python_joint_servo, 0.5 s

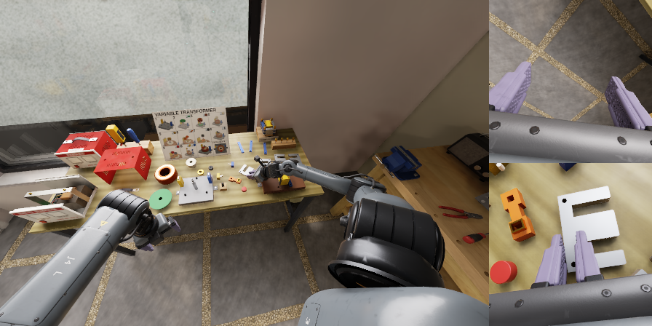R joints -21 49 7 89 -27 -16 -129, 454 -535 872, 68 0 -73, 0 -100 0, 16. L joints 97 -5 -119 67 -65 18 -35, 533 -39 1030, 1 -1 -100, -33 -94 1, 94. Torso joints 544. Base. Head -58 52. Camera 200 -64 1671, 33 -52 -79, -85 -53 0
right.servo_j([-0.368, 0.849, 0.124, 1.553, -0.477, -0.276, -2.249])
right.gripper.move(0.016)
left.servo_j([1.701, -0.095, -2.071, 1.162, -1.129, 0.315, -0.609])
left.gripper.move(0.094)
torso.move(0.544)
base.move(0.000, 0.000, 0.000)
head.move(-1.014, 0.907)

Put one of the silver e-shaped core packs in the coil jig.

right.servo_j([-0.519, 0.861, 0.295, 1.784, -0.518, -0.438, -2.079])
right.gripper.move(0.000)
left.servo_j([1.702, -0.093, -2.071, 1.165, -1.130, 0.315, -0.608])
